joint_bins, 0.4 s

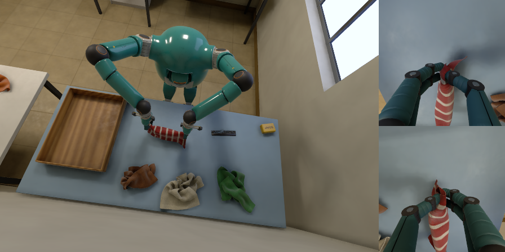R joints 141 57 -123 108 -64 58 66, 475 -138 99, -1 0 -100, -100 7 1, 0, tips 0 -9 146, 12 6 147, -12 8 147. L joints 143 48 -125 102 -58 54 57, 491 99 95, 0 -1 -100, 100 -7 0, 0, tips 0 9 144, 12 -4 146, -12 -7 146. Torso joints 412. Base. Camera 864 63 1117, -38 5 -92, -12 99 10

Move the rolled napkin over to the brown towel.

131 143 125 129 123 132 111 0 128 128 128 128 128 128 128 128 128 134 116 132 123 130 128 144 0 128 128 128 128 128 128 128 128 128 128 128 128 128
